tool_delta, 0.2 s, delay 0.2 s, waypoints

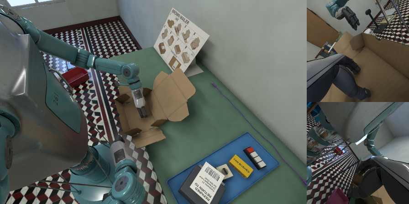R -134 588 202, 1 92 39, -46 -34 82, 50, tips 15 14 124, 21 79 125, 4 79 125. L -78 649 436, 9 100 2, -35 1 94, 58, tips 16 -6 124, 21 -79 125, 4 -79 125. Base. Camera 1467, -2 79 61, 100 2 0

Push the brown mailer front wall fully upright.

R507504501504500498501t500500500i500500500m500500500 L502505511500501500507t502506500i500500500m500500500 B500499500
